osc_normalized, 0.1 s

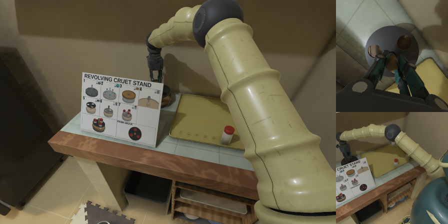R 970 -45 145, 0 0 -100, 16 -99 0, 26. Base. Camera 135 -11 595, 77 -10 -64, -12 -99 0

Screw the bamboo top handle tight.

[0.000, 0.000, 0.000, 0.004, 0.000, -0.159, 0.68, 0.000, 0.000, 0.000]
